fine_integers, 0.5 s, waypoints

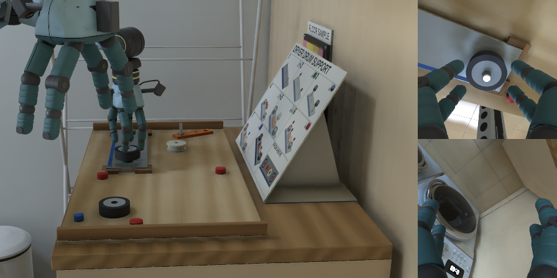R 569 -19 305, 0 0 -100, 0 100 0, 112, tips 19 -66 131, 19 66 131, -19 66 131, -19 -66 131. L 208 533 69, 0 0 -100, 82 -57 0, 55, tips 19 36 131, 19 -36 131, -19 -36 131, -19 36 131. Base. Camera 1022 -523 473, -47 83 -29, 87 50 1
56941,-1948,30456,-14,-31396,36,11170,1857,-6587,13115,1857,6572,13120,-1857,6573,13120,-1857,-6572,13121,20768,53255,6907,-27790,-14569,33,5507,1888,3571,13052,1857,-3556,13088,-1857,-3641,13108,-1857,3592,13079,0,0,0

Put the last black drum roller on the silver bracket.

56941,-1992,30446,-15,-31392,17,11170,1857,-6583,13117,1857,6567,13122,-1857,6567,13122,-1857,-6567,13123,31877,38051,9755,-27799,-14557,51,5706,1878,3690,13050,1857,-3654,13082,-1857,-3693,13106,-1857,3757,13078,2,-5,-4
